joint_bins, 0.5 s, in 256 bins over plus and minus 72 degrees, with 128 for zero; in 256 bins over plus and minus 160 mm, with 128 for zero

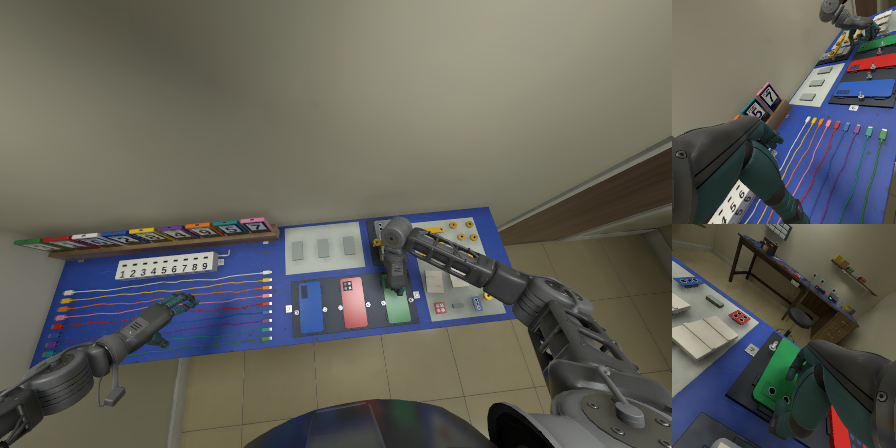R joints 23 42 -59 98 71 -101 -130, 289 -221 23, -1 0 -100, -100 5 1, 18, tips 17 24 107, 17 71 108, 6 44 74, -10 40 66. L joints 30 114 -87 130 -7 4 69, 252 414 156, 0 0 -100, -82 57 0, 96, tips 15 12 123, 21 -106 124, 4 -106 125, -13 -107 122. Torso joints 538. Base. Head -9 69. Camera 215 -9 818, 36 -5 -93, -15 -99 0

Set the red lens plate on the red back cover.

128 130 129 131 129 127 130 47 128 128 128 128 128 128 128 128 128 128 128 128 128 128 128 128 128 128 128 255 128 128 128 128 128 128 128 128 128 128 128 128 128 128 128 128 128 128
